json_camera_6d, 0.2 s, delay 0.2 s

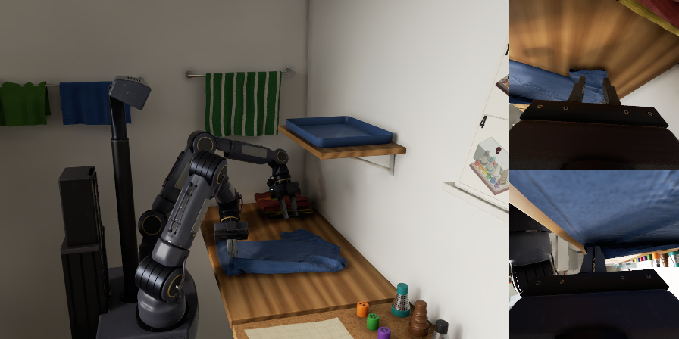R -69 287 1535, 11 82 -56, 99 -4 13, 2. L 139 173 1825, 22 96 -14, 89 -14 44, 33. Base. Camera 729, -1 -96 -27
{"right": {"position": [-0.069, 0.287, 1.535], "rotation": [-0.082, 0.568, 0.819, 0.991, -0.044, 0.130], "gripper": 0.002}, "left": {"position": [0.139, 0.173, 1.825], "rotation": [-0.409, 0.226, 0.884, 0.886, -0.135, 0.444], "gripper": 0.033}, "base": [0.000, 0.000, 0.000]}

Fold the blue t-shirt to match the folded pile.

{"right": {"position": [-0.071, 0.288, 1.549], "rotation": [-0.082, 0.568, 0.819, 0.991, -0.043, 0.129], "gripper": 0.000}, "left": {"position": [0.139, 0.173, 1.825], "rotation": [-0.409, 0.226, 0.884, 0.886, -0.135, 0.444], "gripper": 0.033}, "base": [0.000, 0.000, 0.000]}
